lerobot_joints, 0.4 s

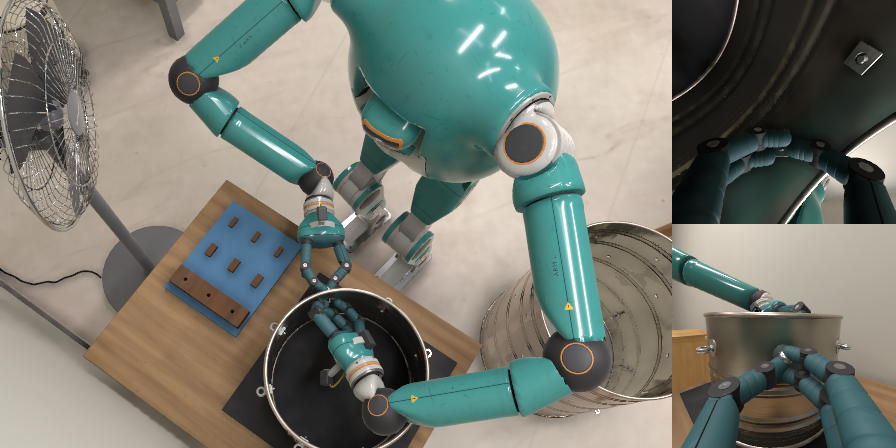R joints 81 33 -101 114 121 62 23, 416 139 130, 60 79 12, 79 -61 7, 0, tips 0 -4 142, 12 7 147, -12 -1 143. L joints 76 76 -74 92 -20 67 -70, 436 158 135, -29 -88 -37, 46 -47 75, 3, tips 0 12 129, 12 -2 128, -12 -16 130. Torso joints 421. Base. Camera 644 344 1253, -27 -24 -93, -74 68 4
{"right_j1.pos": 80.8, "right_j2.pos": 32.8, "right_j3.pos": -101.4, "right_j4.pos": 113.9, "right_j5.pos": 120.7, "right_j6.pos": 62.4, "right_j7.pos": 22.8, "right_grip.pos": 0, "right_thumb_x.pos": 0.0, "right_thumb_y.pos": -4.4, "right_thumb_z.pos": 142.5, "right_index_x.pos": 11.5, "right_index_y.pos": 6.7, "right_index_z.pos": 146.7, "right_middle_x.pos": -11.5, "right_middle_y.pos": -1.1, "right_middle_z.pos": 143.4, "left_j1.pos": 76.5, "left_j2.pos": 75.8, "left_j3.pos": -74.1, "left_j4.pos": 92.0, "left_j5.pos": -19.6, "left_j6.pos": 66.6, "left_j7.pos": -70.4, "left_grip.pos": 2, "left_thumb_x.pos": 0.0, "left_thumb_y.pos": 11.5, "left_thumb_z.pos": 129.3, "left_index_x.pos": 11.5, "left_index_y.pos": -1.7, "left_index_z.pos": 127.5, "left_middle_x.pos": -11.5, "left_middle_y.pos": -15.8, "left_middle_z.pos": 130.3, "t1.pos": 421.0, "forward.pos": 0.0, "left.pos": 0.0, "turn_left.pos": 0.0}

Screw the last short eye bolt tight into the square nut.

{"right_j1.pos": 73.0, "right_j2.pos": 33.6, "right_j3.pos": -89.5, "right_j4.pos": 120.3, "right_j5.pos": 135.2, "right_j6.pos": 57.0, "right_j7.pos": 51.2, "right_grip.pos": 0, "right_thumb_x.pos": 0.0, "right_thumb_y.pos": 14.3, "right_thumb_z.pos": 130.8, "right_index_x.pos": 11.5, "right_index_y.pos": -15.2, "right_index_z.pos": 134.7, "right_middle_x.pos": -11.5, "right_middle_y.pos": -13.1, "right_middle_z.pos": 136.1, "left_j1.pos": 76.5, "left_j2.pos": 75.7, "left_j3.pos": -74.1, "left_j4.pos": 92.1, "left_j5.pos": -19.8, "left_j6.pos": 66.5, "left_j7.pos": -70.4, "left_grip.pos": 0, "left_thumb_x.pos": 0.0, "left_thumb_y.pos": 4.6, "left_thumb_z.pos": 124.8, "left_index_x.pos": 11.5, "left_index_y.pos": -1.6, "left_index_z.pos": 127.6, "left_middle_x.pos": -11.5, "left_middle_y.pos": -8.0, "left_middle_z.pos": 127.3, "t1.pos": 421.1, "forward.pos": -0.1, "left.pos": -0.1, "turn_left.pos": 0.0}
